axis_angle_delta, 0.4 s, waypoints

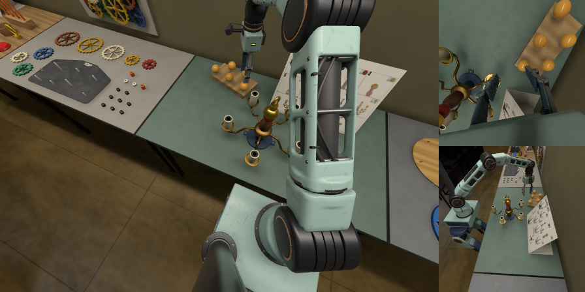R 579 310 180, -1 0 -100, 88 48 -1, 70. Base. Camera -24 160 683, 40 18 -90, 42 -91 0

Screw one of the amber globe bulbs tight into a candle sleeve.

position: 4.0 0.4 -3.5; rotation: 0.03 -0.02 1.00 16.1
base: 0.0 0.0 0.0
